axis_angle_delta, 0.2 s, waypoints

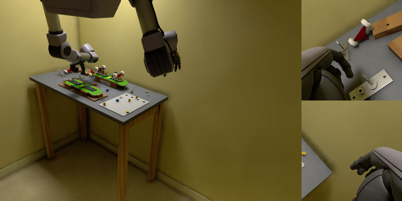R 306 -329 1006, 0 0 -100, 100 0 0, 96, tips 15 -12 123, 26 105 124, 5 106 125, -16 106 122, -40 102 103. L 417 375 828, 2 0 -100, -5 -100 0, 26, tips 15 -18 108, 23 -75 110, 5 -44 74, -11 -40 66, -27 -38 60. Base. Camera -797 -593 1348, 86 27 -43, 34 -94 8

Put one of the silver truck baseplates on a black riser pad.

right position: 0.0 0.0 0.0; rotation: 0.46 0.85 0.26 0.1
left position: 1.6 1.4 -0.4; rotation: 0.02 0.11 0.99 9.6; gripper: 2.5; thumb: 0.0 -0.1 0.0; index: 0.0 0.0 0.0; middle: 0.0 0.0 -0.1; ring: 0.0 0.0 -0.1; little: 0.0 0.0 -0.1
base: 0.0 0.0 0.0
